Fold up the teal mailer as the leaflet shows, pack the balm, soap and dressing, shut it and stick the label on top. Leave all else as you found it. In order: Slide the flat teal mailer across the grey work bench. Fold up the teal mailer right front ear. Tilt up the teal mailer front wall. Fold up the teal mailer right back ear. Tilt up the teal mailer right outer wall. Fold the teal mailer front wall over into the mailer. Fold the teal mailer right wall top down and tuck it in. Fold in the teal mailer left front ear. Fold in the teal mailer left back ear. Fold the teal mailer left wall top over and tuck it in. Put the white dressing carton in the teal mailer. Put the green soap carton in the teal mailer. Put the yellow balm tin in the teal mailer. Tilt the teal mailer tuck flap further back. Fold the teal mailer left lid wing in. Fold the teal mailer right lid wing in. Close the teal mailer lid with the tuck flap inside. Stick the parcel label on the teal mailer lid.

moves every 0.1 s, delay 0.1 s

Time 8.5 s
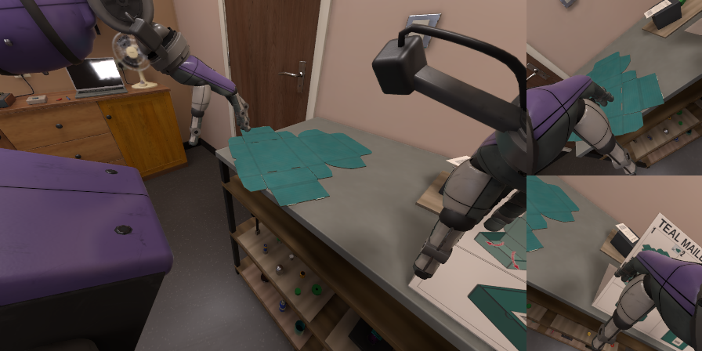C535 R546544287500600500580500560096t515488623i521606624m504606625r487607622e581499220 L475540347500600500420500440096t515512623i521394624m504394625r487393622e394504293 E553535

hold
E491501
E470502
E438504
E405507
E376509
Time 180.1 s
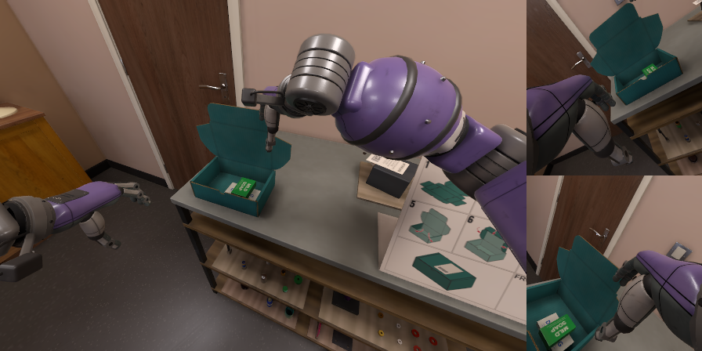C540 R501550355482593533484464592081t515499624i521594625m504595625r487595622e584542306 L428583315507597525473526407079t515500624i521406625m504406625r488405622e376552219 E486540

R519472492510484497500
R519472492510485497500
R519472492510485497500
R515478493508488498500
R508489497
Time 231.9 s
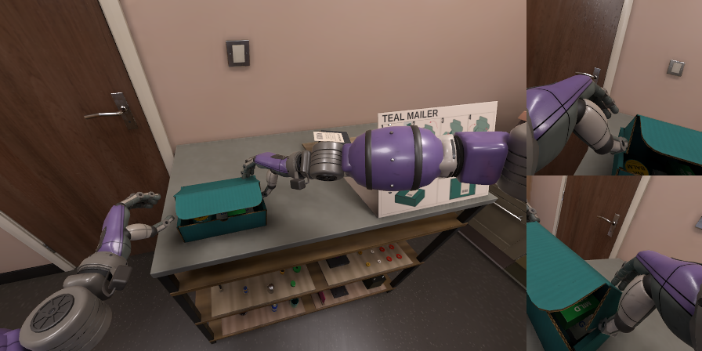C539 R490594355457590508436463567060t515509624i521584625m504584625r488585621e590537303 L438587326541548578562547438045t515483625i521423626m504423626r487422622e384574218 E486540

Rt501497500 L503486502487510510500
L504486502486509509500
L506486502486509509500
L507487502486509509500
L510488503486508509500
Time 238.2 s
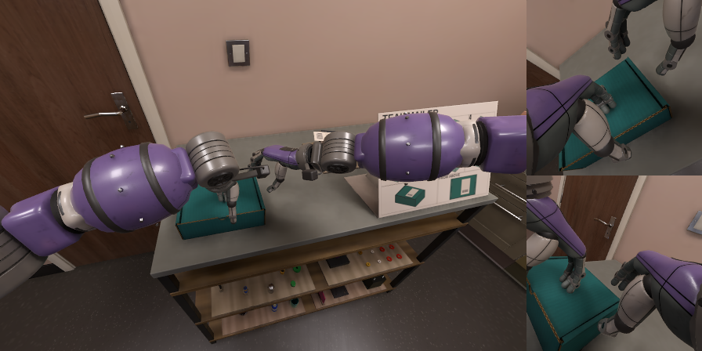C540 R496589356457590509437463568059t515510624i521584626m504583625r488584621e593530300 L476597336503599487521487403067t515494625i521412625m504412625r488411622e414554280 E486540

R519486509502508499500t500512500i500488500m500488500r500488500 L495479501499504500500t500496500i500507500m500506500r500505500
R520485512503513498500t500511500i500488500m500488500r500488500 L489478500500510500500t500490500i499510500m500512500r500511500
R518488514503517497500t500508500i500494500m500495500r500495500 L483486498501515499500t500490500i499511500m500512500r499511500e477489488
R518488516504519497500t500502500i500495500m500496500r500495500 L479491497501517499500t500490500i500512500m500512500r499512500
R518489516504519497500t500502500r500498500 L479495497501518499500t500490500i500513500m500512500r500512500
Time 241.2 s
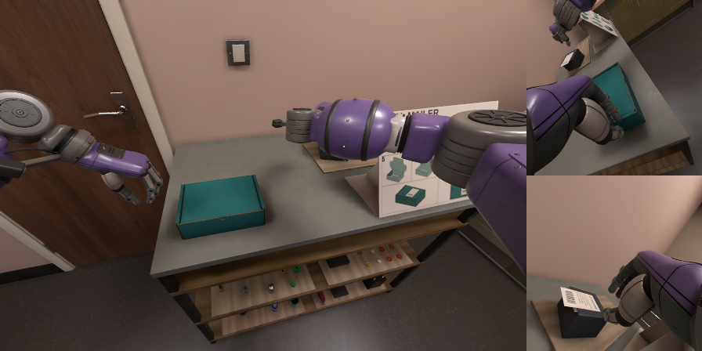C540 R547572398538579548549438562026t515526624i521567625m504567625r488568621e573538311 L429581328499600499406499467008t515465625i521441626m504441625r487441622e386546255 E486540

hold
hold
hold
B504498501
B515493504
L500501502 B528487508
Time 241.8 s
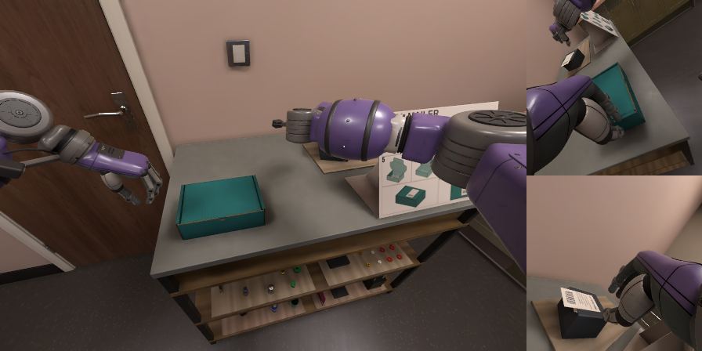C539 R547572398538578549549438561026t515526624i521567625m504567625r488568621e574538312 L429581329499600500406499467008t515465625i521441626m504441625r487441622e386546256 E486540

B537483510
B535484509
B522490506
hold
hold
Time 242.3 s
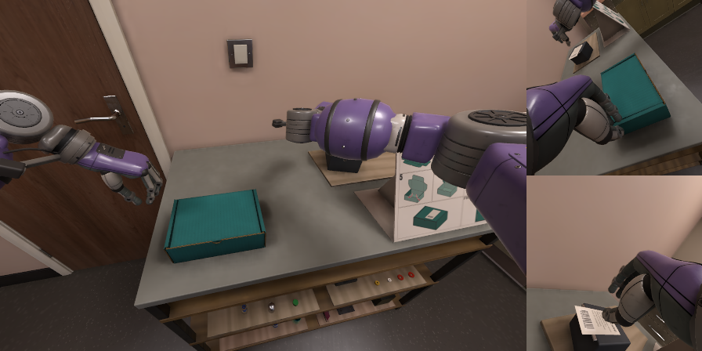C540 R547573398538579548549439562026t515526624i521567625m504567625r488568621e573538309 L429582328499600499406498467008t515465625i521441626m504441625r487441622e385546253 E486540

hold
hold
hold
hold
hold
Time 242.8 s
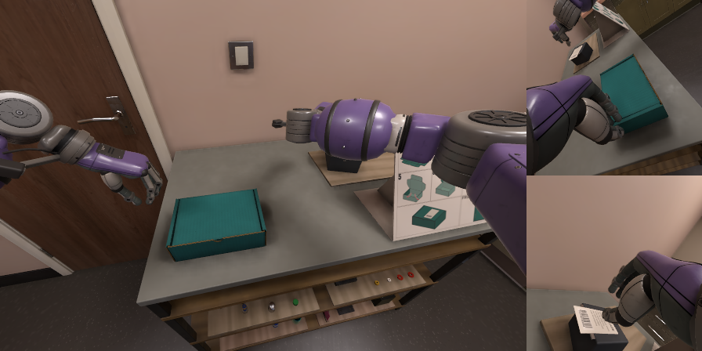C540 R547572398538579548549438562026t515526624i521567625m504567625r488568621e573538311 L429581328499600499406498467008t515465625i521441626m504441625r487441622e386546255 E486540

hold
hold
R499514500505500496500
R498528499510500492500
R497537498513500490500
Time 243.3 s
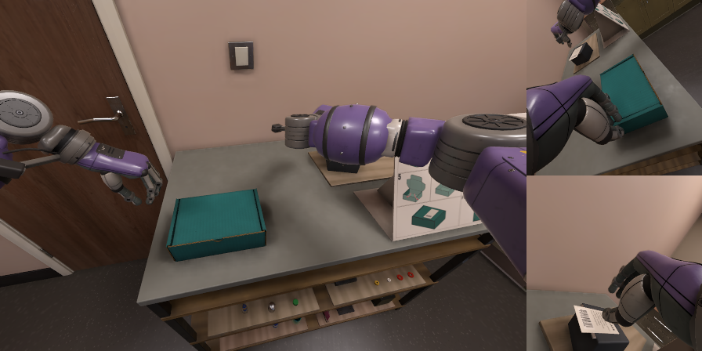C540 R547576398541575552546434559026t515526624i521567625m504567625r488568621e573539311 L429581328499600499406498467008t515465625i521441626m504441625r487441622e386546255 E486540

R497537499514499489500
R497538500515499489500e478528501
R499536502514500489500t500502500i500498500m500499500r500498500e474528500
R504529507510499492500t500505499e478524499
R508519511505499496500t500502500
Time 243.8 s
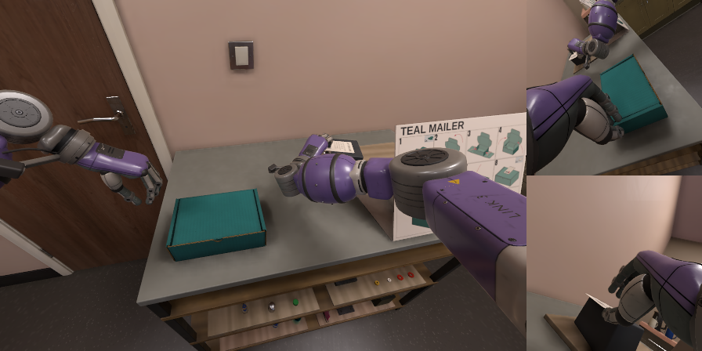C540 R546594399553551568531414540025t515527624i521567625m504567625r488567621e563554312 L429581328499600499406498467008t515465625i521441626m504441625r487441622e386546255 E486540

R507509508502500498500
hold
hold
hold
R504500505t500502500i500498500m500497500r500498500
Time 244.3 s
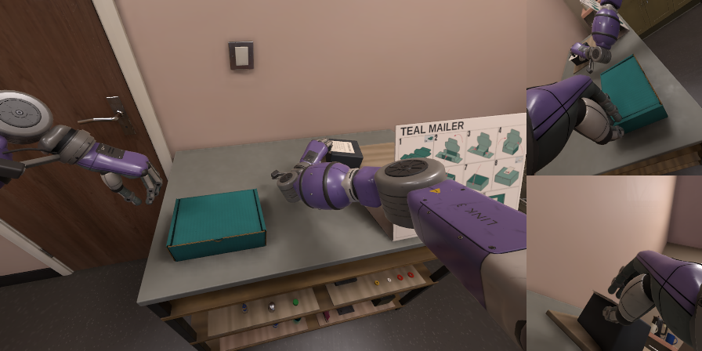C540 R548598402554547570528412537023t515528624i521565625m504566625r488566621e559558311 L429581328499600499406498467008t515465625i521441626m504441625r487441622e386546255 E486540

R507500509t500504500i500495500m500495500r500496500
R507500510t500504500m500495500r500496500
R507500509t500504500i500495500m500495500r500495500
R505500506t500504500i500495500m500495500r500495500
R502500503t500504500i500495500m500495500r500495500
